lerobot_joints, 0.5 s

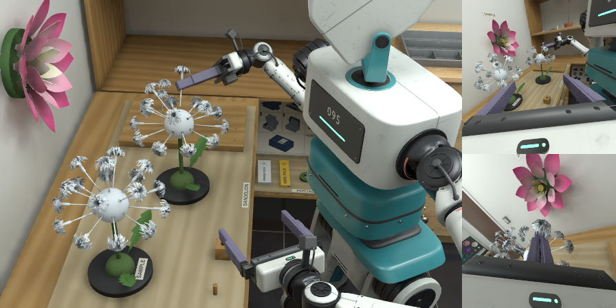R joints -28 9 78 126 -76 69 -8, 306 -502 1068, 99 11 -10, 1 -72 -69, 1. L joints 50 72 -66 119 156 -45 90, 360 79 1064, -1 -98 -17, -100 1 0, 128. Torso joints 391. Base. Camera 781 881 1924, -33 -73 -60, -91 41 1
{"right_j1.pos": -28.5, "right_j2.pos": 9.1, "right_j3.pos": 77.8, "right_j4.pos": 126.0, "right_j5.pos": -75.8, "right_j6.pos": 69.4, "right_j7.pos": -8.0, "right_grip.pos": 1, "left_j1.pos": 50.4, "left_j2.pos": 72.3, "left_j3.pos": -66.1, "left_j4.pos": 119.1, "left_j5.pos": 155.8, "left_j6.pos": -45.0, "left_j7.pos": 90.4, "left_grip.pos": 100, "t1.pos": 390.9, "forward.pos": 0.0, "left.pos": 0.0, "turn_left.pos": 0.0}

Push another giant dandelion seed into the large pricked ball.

{"right_j1.pos": -28.2, "right_j2.pos": 7.7, "right_j3.pos": 76.6, "right_j4.pos": 126.7, "right_j5.pos": -76.6, "right_j6.pos": 69.0, "right_j7.pos": -8.9, "right_grip.pos": 0, "left_j1.pos": 50.4, "left_j2.pos": 72.3, "left_j3.pos": -66.1, "left_j4.pos": 119.1, "left_j5.pos": 155.9, "left_j6.pos": -45.0, "left_j7.pos": 90.4, "left_grip.pos": 100, "t1.pos": 390.9, "forward.pos": -0.1, "left.pos": 0.0, "turn_left.pos": 0.0}
